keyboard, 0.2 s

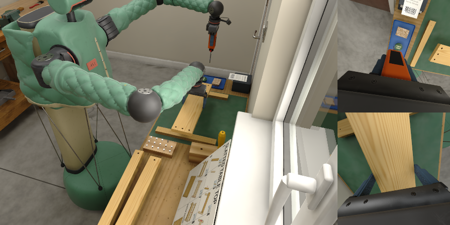R 136 893 1151, 0 100 -1, -94 0 34, 104. L 274 738 1582, 0 100 0, -31 -1 -95, 42. Base. Camera 1009, 0 64 77, 100 0 0

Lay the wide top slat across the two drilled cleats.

R> d10 f17 w33 x10 L> x10
